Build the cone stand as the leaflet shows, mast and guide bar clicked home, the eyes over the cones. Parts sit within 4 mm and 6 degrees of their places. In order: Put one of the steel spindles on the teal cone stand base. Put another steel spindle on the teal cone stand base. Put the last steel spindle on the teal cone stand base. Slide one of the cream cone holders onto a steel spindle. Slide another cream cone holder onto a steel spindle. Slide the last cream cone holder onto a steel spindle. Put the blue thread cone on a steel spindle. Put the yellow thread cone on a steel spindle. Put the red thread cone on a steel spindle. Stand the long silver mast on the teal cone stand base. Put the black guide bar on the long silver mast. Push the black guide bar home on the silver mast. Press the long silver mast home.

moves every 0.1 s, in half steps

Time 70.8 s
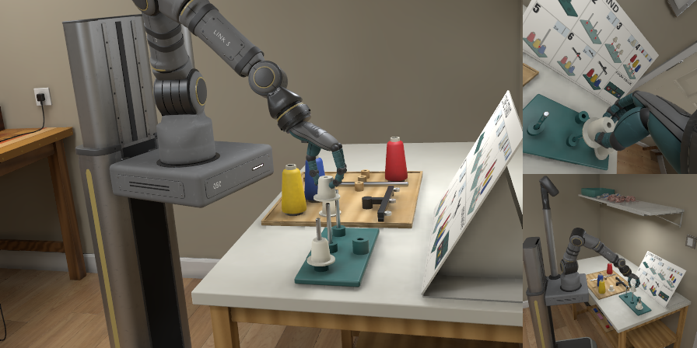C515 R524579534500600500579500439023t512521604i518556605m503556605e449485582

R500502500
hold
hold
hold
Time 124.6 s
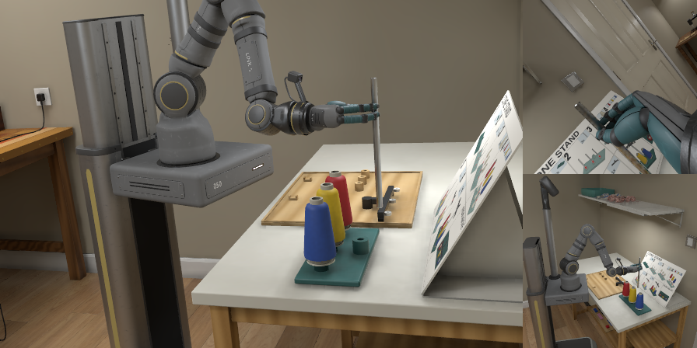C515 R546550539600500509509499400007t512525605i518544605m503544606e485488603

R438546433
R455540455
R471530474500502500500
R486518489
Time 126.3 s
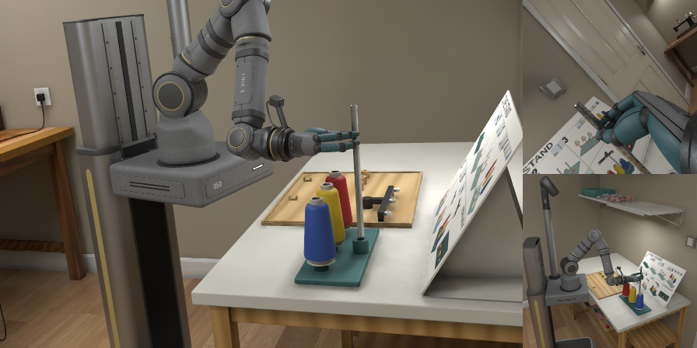C515 R536558529600500504504500400007t512525605i518544605m503544606e492496595

hold
hold
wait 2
R499502498
hold
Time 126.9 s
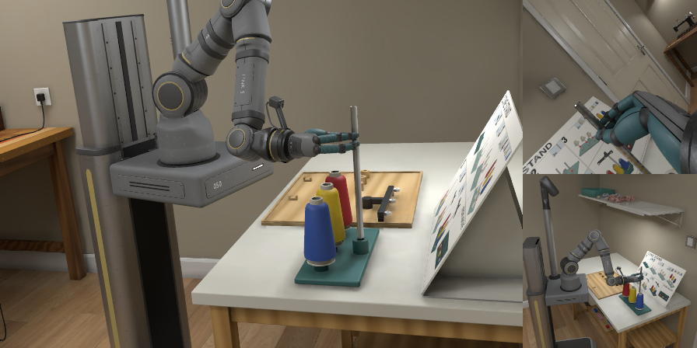C515 R536559529600500504504500400007t512525605i518544605m503544606e493496595

R499504498
R499506498
R499506498
R499506498
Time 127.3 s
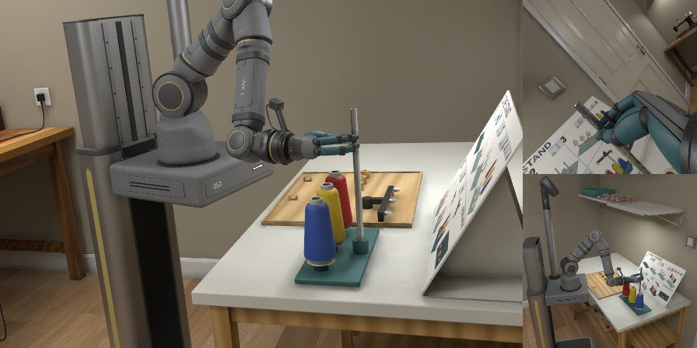C515 R536560528600500504504500400007t512525605i518544605m503544606e493497594

R499508498
R500510500
R500512500
R502512499
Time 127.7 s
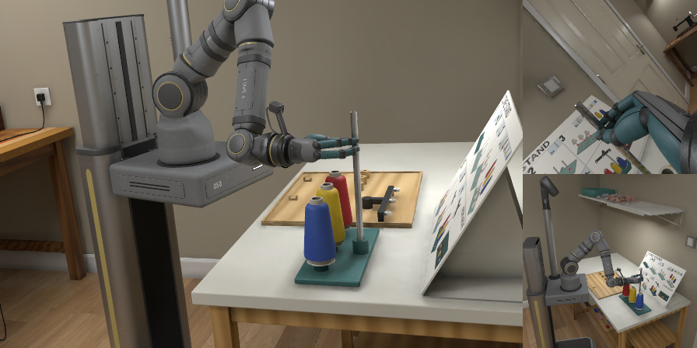C515 R536561528600500504504500400007t512525605i518544605m503544606e494498593

R501514497
R499514498
R500514500
R500512500t502512497i499494498
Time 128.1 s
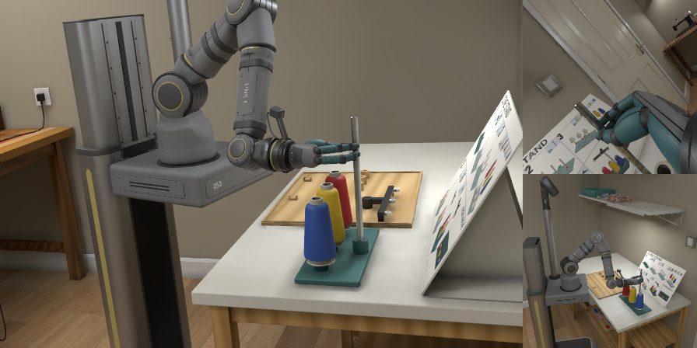C515 R536563528600500504504500400007t512525605i518544605m503544606e496500592

R500512500
R499510498
hold
hold
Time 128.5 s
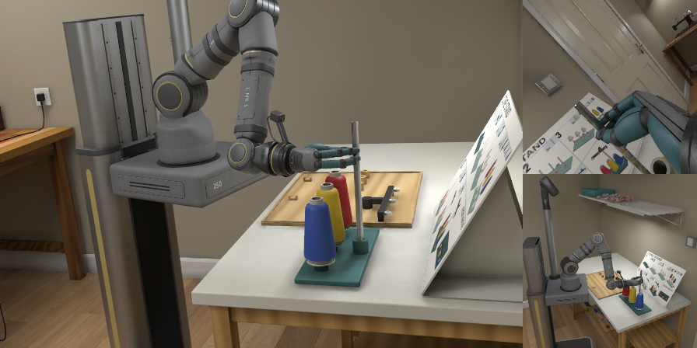C515 R536565528600500504504500400007t513525605i518544605m503544606e496502591

hold
Rt501506499i499497499m500497499
R497500499t499500500i500499500m500499500
Rt500499500i500501500m500501500
R495500498t500499500i500502500m500502500
R488500499t500498500i500503500m500503500
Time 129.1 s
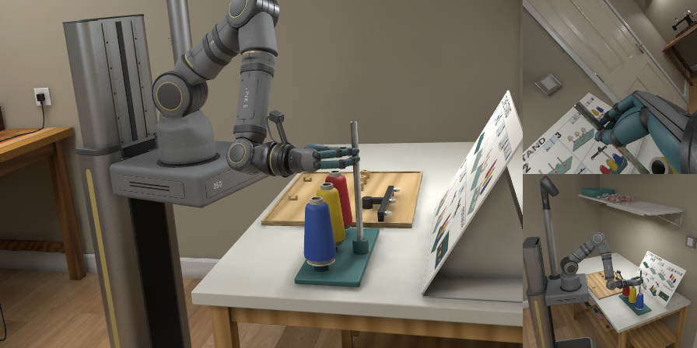C515 R535566528600500504504500400011t513523606i518546606m503546606e496502591

R478500500t500498500i500503500m500503500
R464498504t500494499i500510500m500511499
R454496511t500490499i500515500m500515499e495496498
R448492526499494503500t500486499i500519500m500517499e492490502
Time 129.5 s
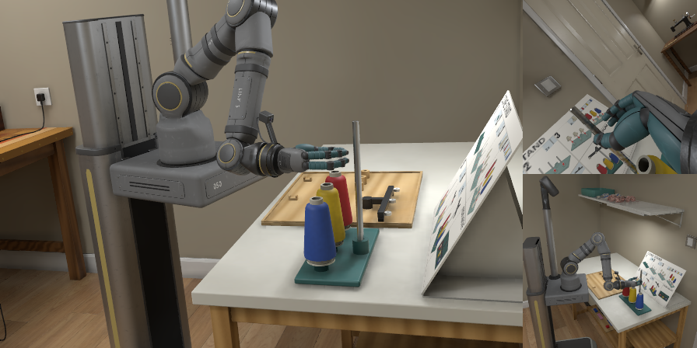C515 R529565529600500504504500400029t513516605i518557606m503558606e496501590

R448488539498486505500t500484500i500519500m500519500e489486505
R453486545498474510500t500483500i500519500m500519500e487486502
R461488544499466512500t500482499i500519500m500519500e490490498
R469490537498458514500i500514499m500515499e496498493
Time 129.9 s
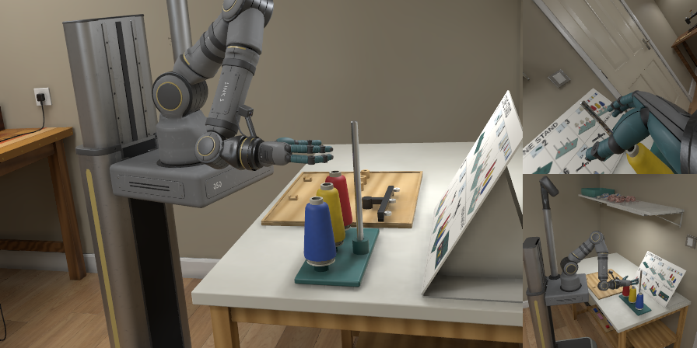C515 R522563537598505519519500402073t513495605i518582606m503580606e494499591

R477492534497456517500t500494499
R481492529495454518500t500499500
R485492528493454517500e483494484
R488494526492454515500e471484477
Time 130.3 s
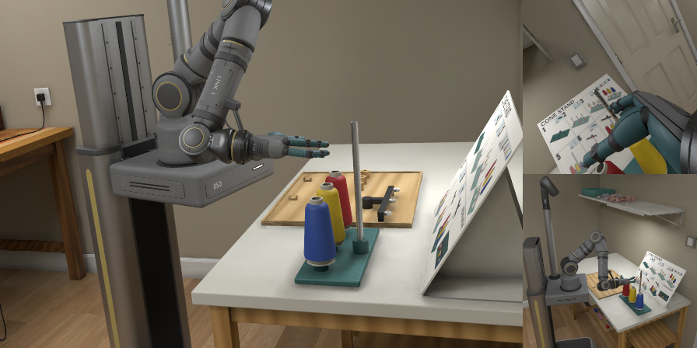C515 R519563543589516543543500410079t512492604i518582606m503586605e493499590

R490494525492454515500e459478476
R492494524491454513500i500504499e458478478
R494496523489454514500e462480481
R495496522487454513500e476488487
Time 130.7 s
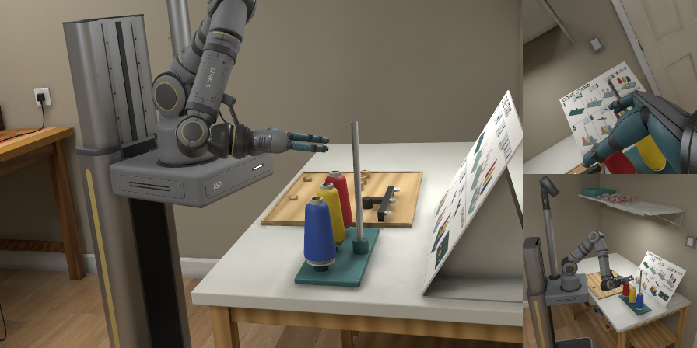C515 R517562548573525563566500424080t513492604i518585606m503586605e486495586

R495496522487454513500e482492491
R498496523487454513500e486494494
R500496522487454511500e493498495
R502498521487454509500e496500496
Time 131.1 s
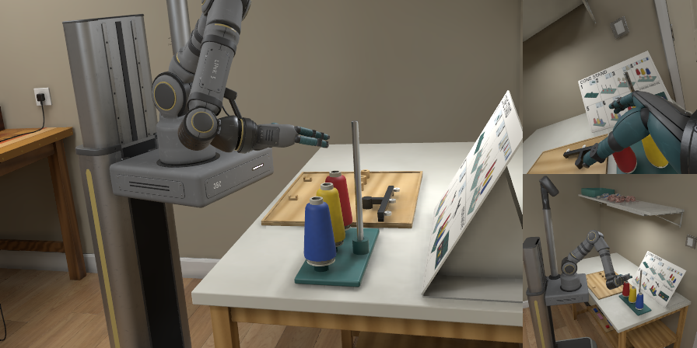C515 R516562553552535578583500445080t513492604i518586605m503586605e484494584

R503498523487454509500e493498495
R504498522484454508500e495498498
R504498522483456506500
R506500521483456506500
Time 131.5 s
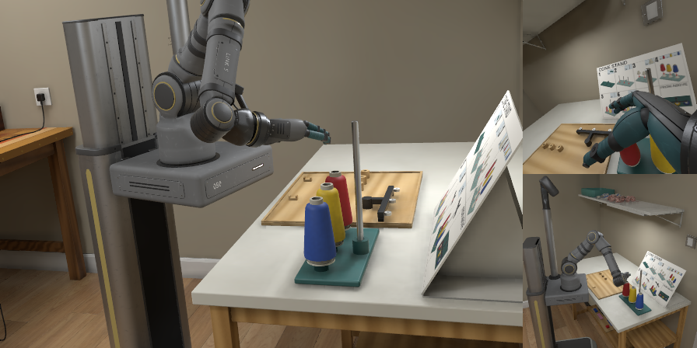C515 R516562557529545585595500468080t513492604i518586605m503586605e483494584

R506500521482454504500
R507500523484454504500e503502501
R507500523483454502500e500498500
R507500523483456502500
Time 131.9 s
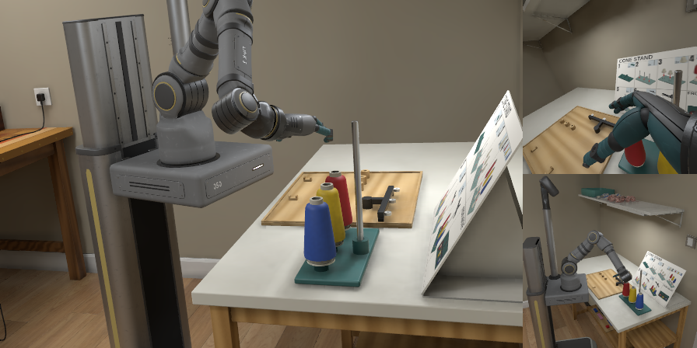C515 R516563561505553584600500495080t513492604i518586605m503586605e484495584

R509500522482456500500
R509502522484454499500
R511502522483454497500
R511502522483454497500
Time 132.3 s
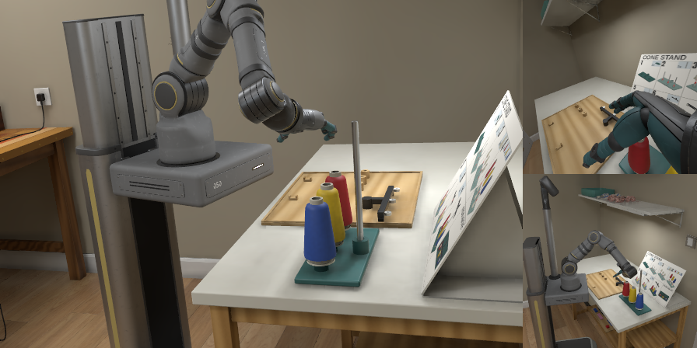C515 R517563564486561578598500518080t513492604i518586605m503586605e486495586

R512502523484454495500
R510502524484454495500
R510502524485456492500
R512504523485456492500
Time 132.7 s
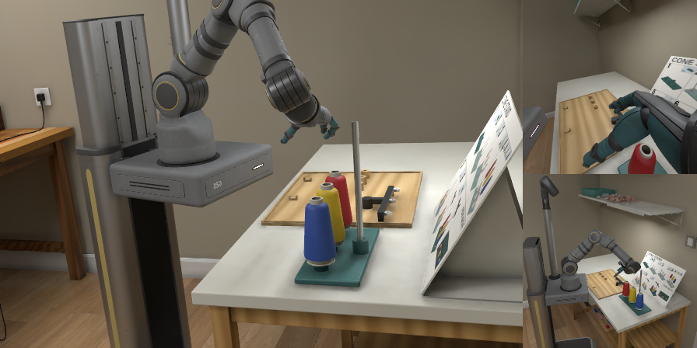C515 R518564568467569564589500546080t513492604i518586605m503586605e488495588

R512504523485456492500
R513504522486454489500
R513504522486454489500
R513504522488454488500
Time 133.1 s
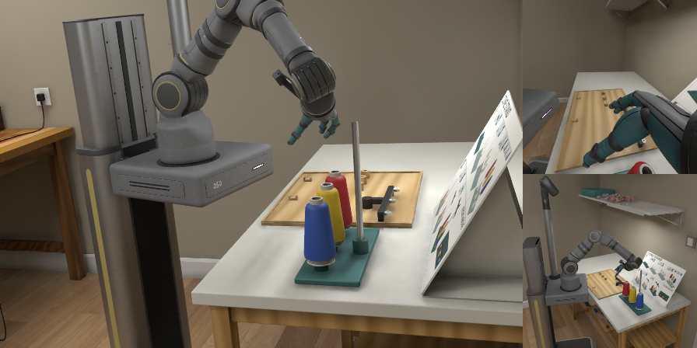C515 R519565571458576550576500565080t513492604i518586605m503586605e490495591

R513506522488456488500
R512506521489456487500
R513506522490454485500
R513508522490454485500
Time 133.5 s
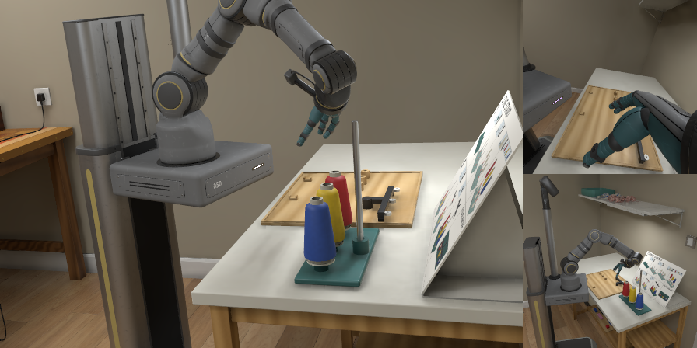C515 R522566575453583530553500585080t513492604i518586605m503586605e492495594

R513508522492454484500
R515508522492456484500
R514508520495456485500e512502523
R514508520495454485500e512504525
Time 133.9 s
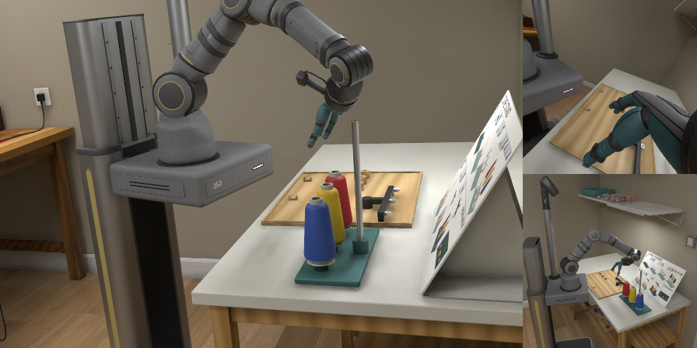C515 R524568578455588514530500595080t513492604i518586605m503586605e493495598

R516510519496454484500
R516512519496454482500
R518512518498456483500
R519512520500456482500
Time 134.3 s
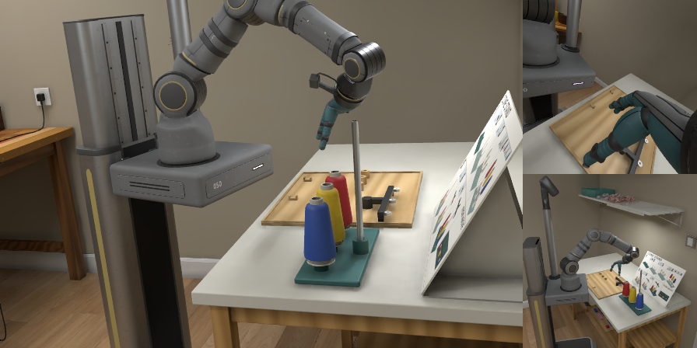C515 R527570581461592501503500600080t513492604i518586605m503586605e495496601

R519512520501454484500
R520514517503454483500
R520516517503454483500
R521518516505456482500
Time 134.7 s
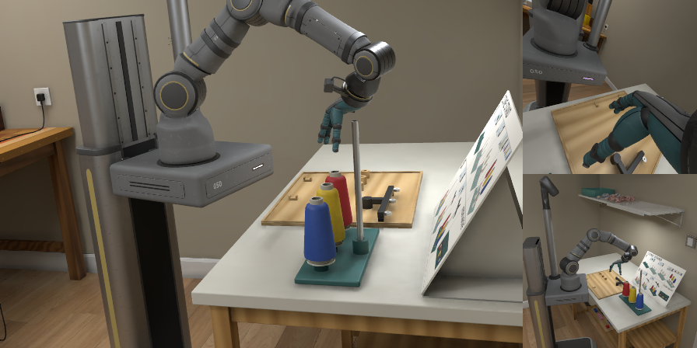C515 R531573584471596493477500597080t513492604i518586605m503586605e496496603

R521518516505456482500
R523518515505456484500
R526520516507454483500
R528522515508454485500
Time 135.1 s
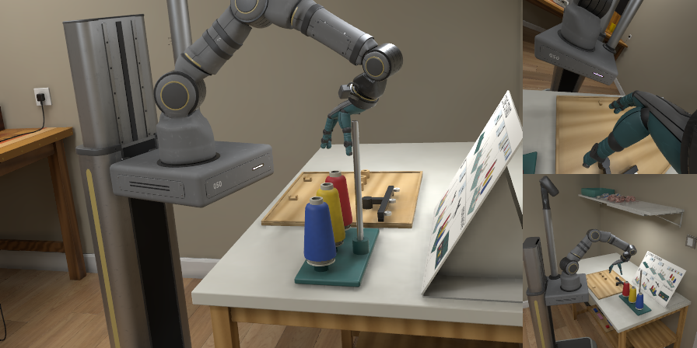C515 R536576587483598491452500588080t513492604i518586605m503586605e498498605

R529524514510454484500
R531528514511454486500
R536532514511456486500e528530515
R541540515512456488500e535542525
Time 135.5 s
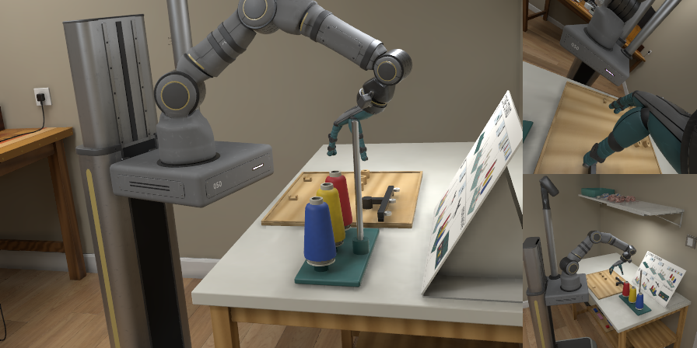C515 R542581589493600494431500572080t513492604i518586605m503586605e501501606

R546546515512456488500e539552525
R555562515511462490500e546570520
R559572515510468493500e547584510
R546558511e534568505
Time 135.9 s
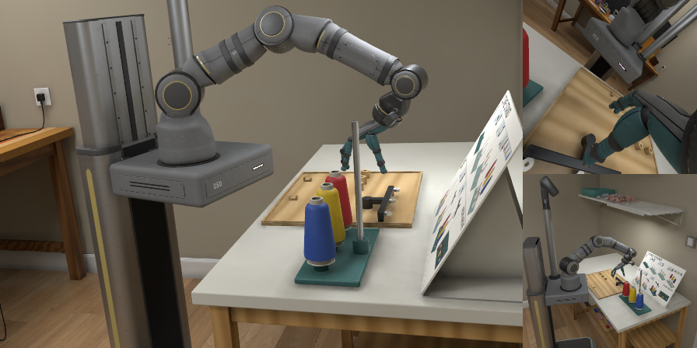C515 R551592592499600499417500556080t513492604i518586605m503586605e509512610

R525534505503490496500
R507510501
hold
hold
hold
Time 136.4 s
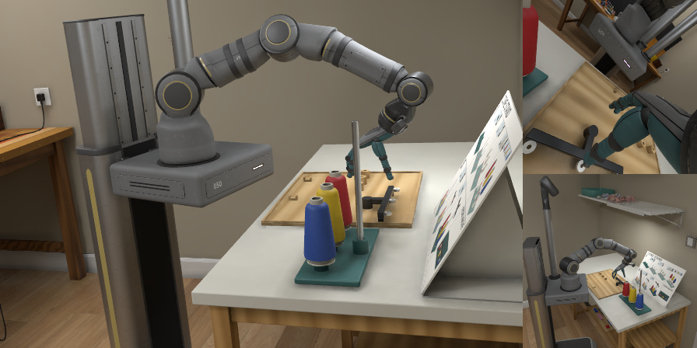C515 R553594593500600500416500554080t513492604i518586605m503586605e511517610

hold
hold
R496498497
hold
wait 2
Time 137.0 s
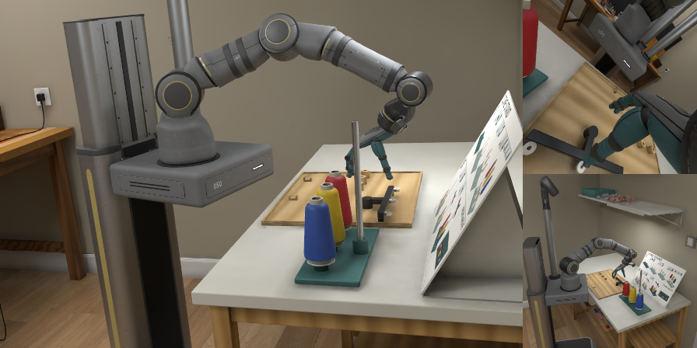C515 R553594593500600500416500554080t513492604i518586605m503586605e511517610

R509526500
R519548502
R519556502
R512544501
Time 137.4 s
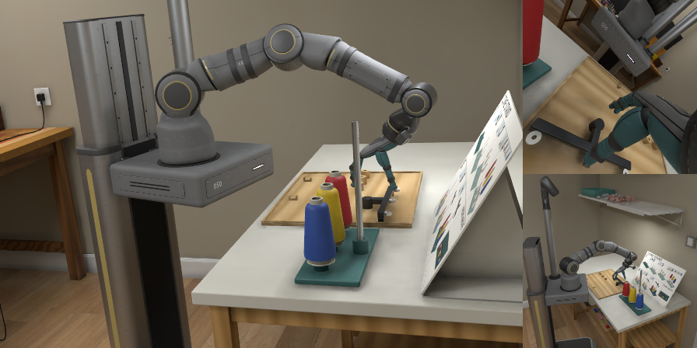C515 R555600593500600500416500554080t513492604i518586605m503586605e513522609

R504524500
hold
hold
R499500498
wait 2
R498506501t500506500i500497500m501494500
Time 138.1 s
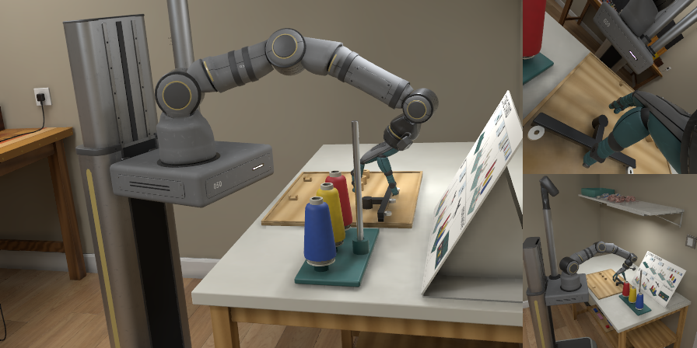C515 R556603593500600500416500554080t513492604i518586605m503586605e513525609

R498514501
R498526501i500496500m500494501
R498532501t500504500i500496500m500494501e509526509
R500532500t500505500i500496500m500494500
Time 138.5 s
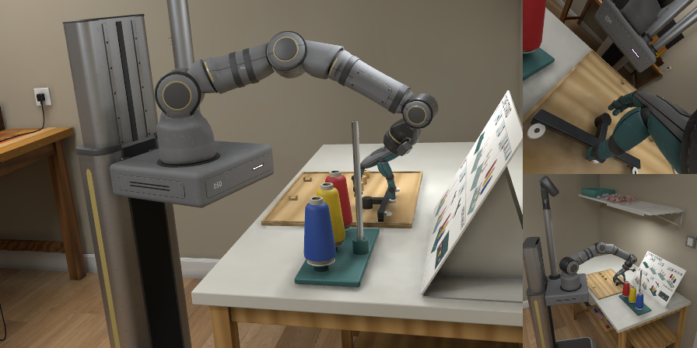C515 R556606593500600500416500554070t513498604i518582606m503580605e514527609

R499524498t500506500i500496500
R499514498t500505500i500496500m500495500
Rt500506500i500496500m500495500
Rt500500501i500496500m500500501
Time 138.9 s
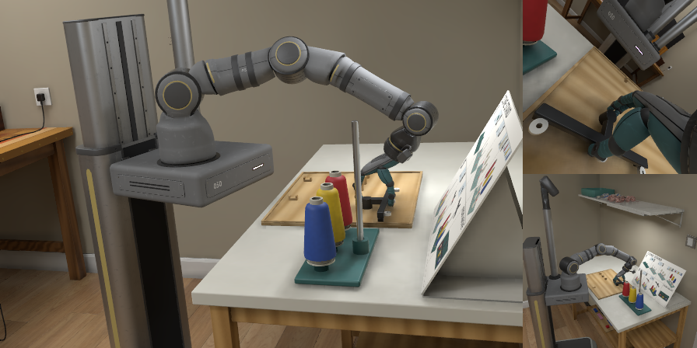C515 R556610593500600500416500554059t513503604i518576605m503574605e515530610

Rt500502500i500501500m500499500
Rt500509500i500497500m500498499
Rt501516499i500493500m500495499
Rt501519499i500489500m500494499
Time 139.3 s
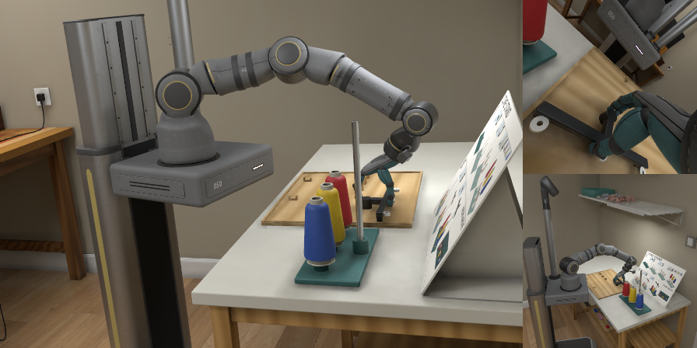C515 R556610593500600500416500554057t513505604i518576605m503574605e515530610

Rt501517499
R499492498t501517499i499488500m501492500
R499480498
R500456491
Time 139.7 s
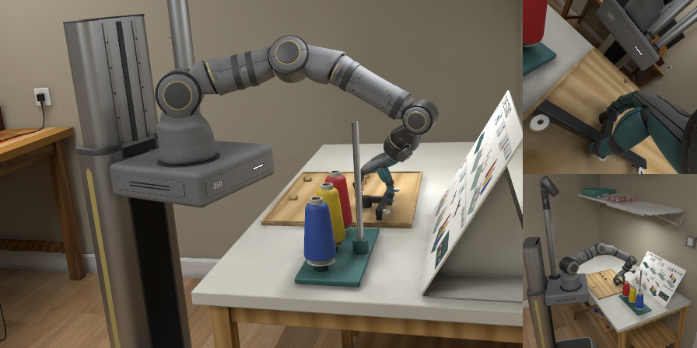C515 R556609593500600500416500554056t513506605i518575605m503574606e515529610

R500430482500502500500
R500408469500510500500
R499398458500522500500
R499402453500536500500
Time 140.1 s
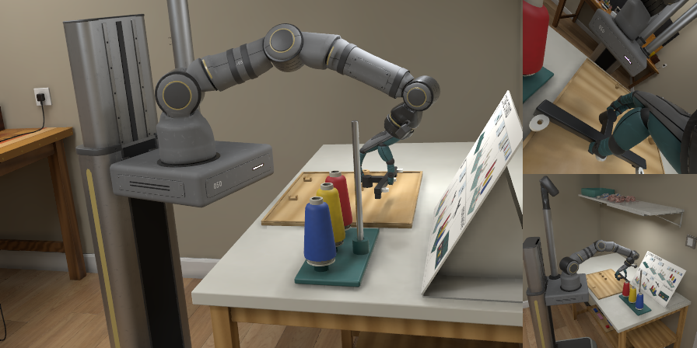C515 R556594588500600499420501560056t513506605i518575605m503574606e513522608

R497414454503544501500
R497426457501548502500
R497436462500548500500
R496442464500548500500
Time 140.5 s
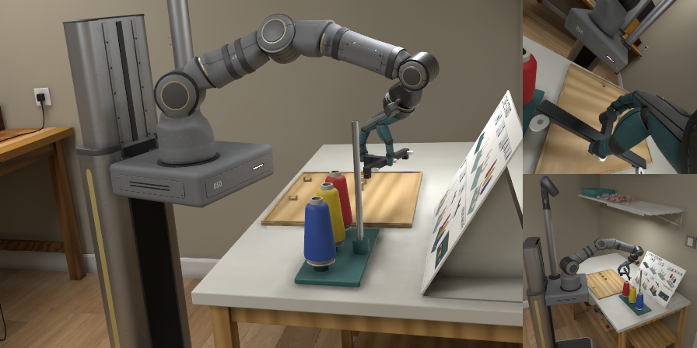C515 R556582582500600500439500579056t513506605i518575605m503574606e510517603

R495448467502548499500
R494452465502550499500
R495454467500550500500
R493454468500550500500
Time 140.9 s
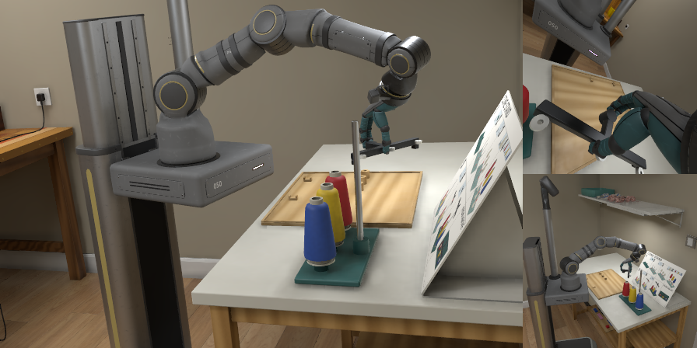C515 R555574576500600500464500593056t513506605i518575605m503574606e507512599

R492456470500548500500
R492458470500548500500
R494460470500548500500
R494462470500548500500
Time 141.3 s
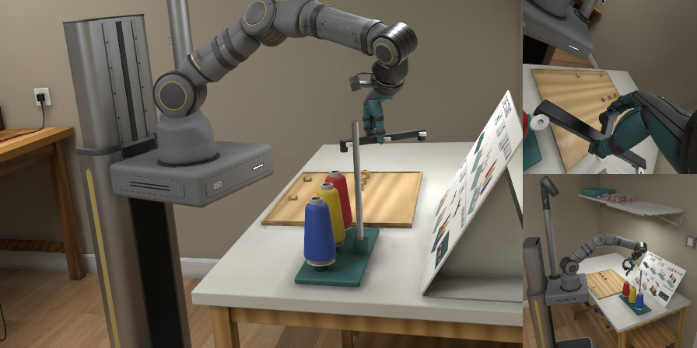C515 R554567571500600500492500600056t513506605i518575605m503574606e503507598

R492464470500550500500
R492464470500550500500
R490466471500550500500
R490466471500548500500
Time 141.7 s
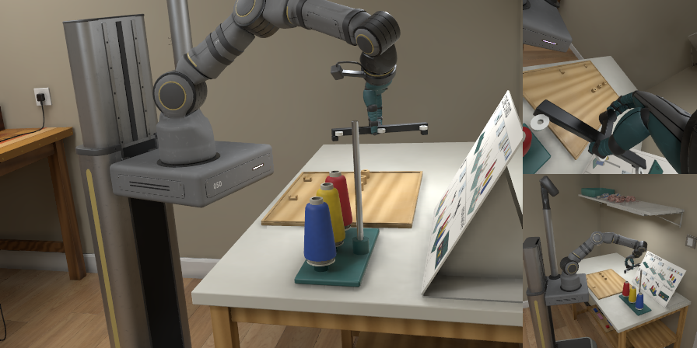C515 R553561566500600500521500598056t513506605i518575605m503574606e499502597

R490466471502548499500
R490468471500548500500
R490470471499548498500
R491470473500550500500
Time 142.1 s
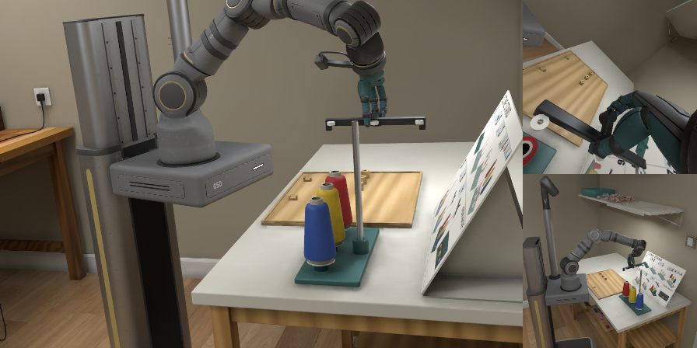C515 R551556562500600500547500588056t513506605i518575605m503574606e495497598

R489470474500550500500t500518498m501493499
R489470474500550500500
R488472472500548500500
R488472472500548500500
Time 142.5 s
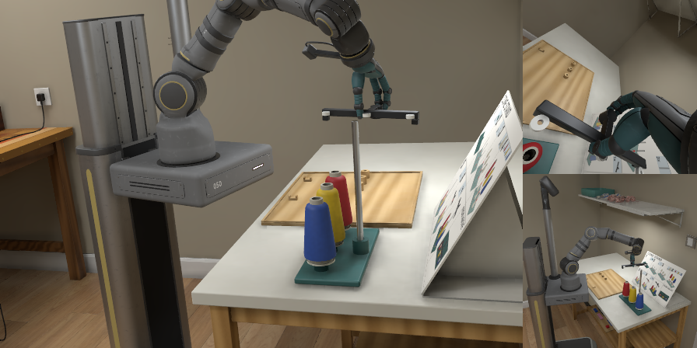C515 R549551558500600500570500571056t513506604i518575605m503574606e491492600

R488474472500548500500
R488474472500548500500
R487476473500548500500
R487476473500550500500
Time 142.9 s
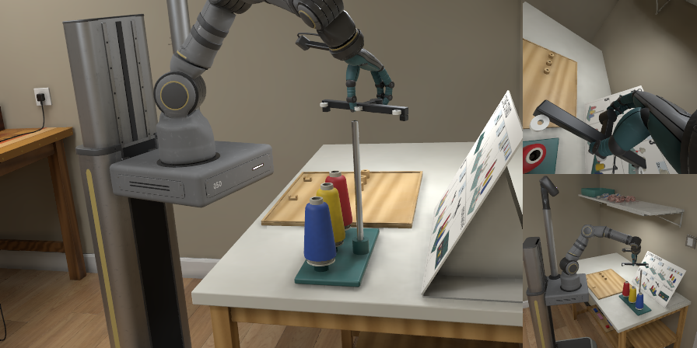C515 R547547553500600500587500548056t513506604i518575605m503574606e486488603

R487476473499550498500
R487476473499550498500
R487478473500548500500
R486480471500548500500
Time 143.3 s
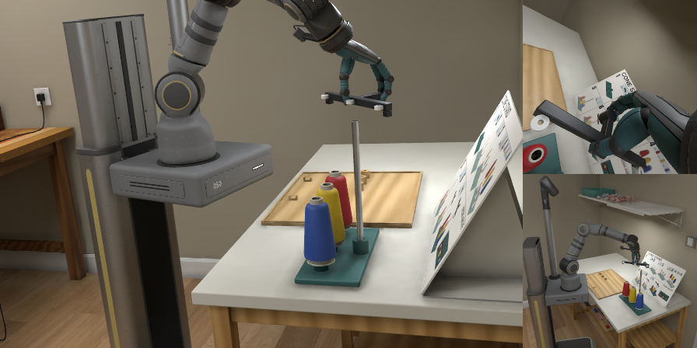C515 R545543549500600500598500521056t513506604i518575605m503574606e481485606

R484480472500548500500
R484482472500550500500
R484482472500550500500
R483484470500550500500
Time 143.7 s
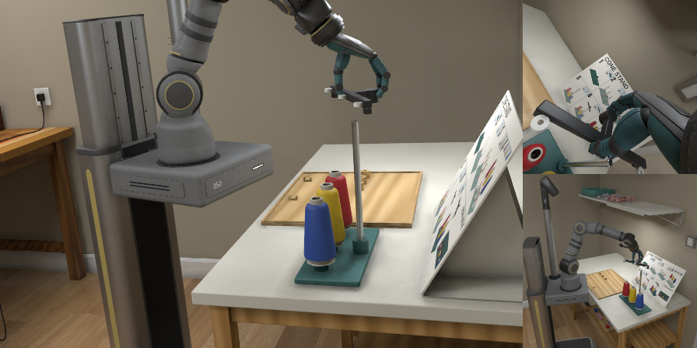C515 R543541544500600500600500493056t513506604i518575605m503574606e477482609

R481486471500548500500
R480486470500548500500
R479490470500548500500
R478492469500546500500
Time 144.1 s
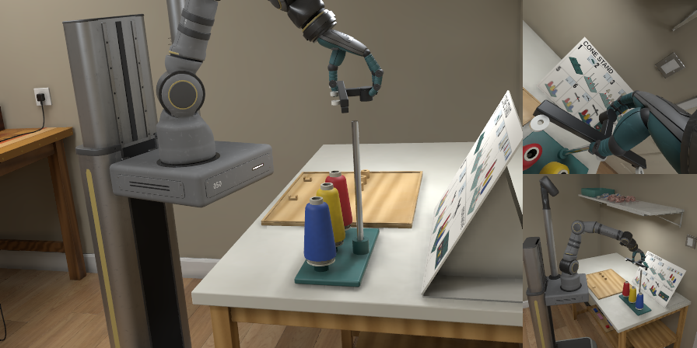C515 R539539539500600500594500465056t513506604i518575605m503574606e474481612

R478496469500542500500
R476504470500534500500
R475516468498524501500
R475526472
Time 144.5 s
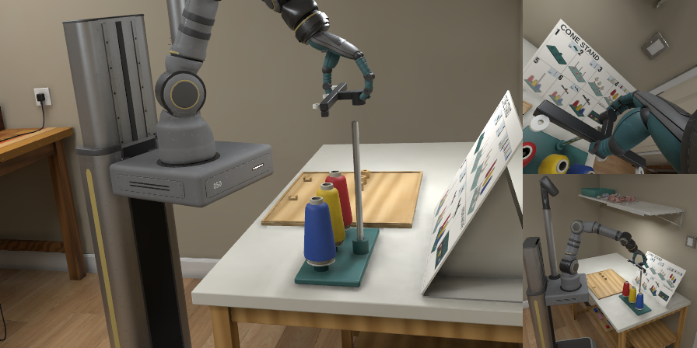C515 R535540534500600500585500448056t513506604i518575605m503574606e474481613

R481530480
R490526489500502500500
hold
hold
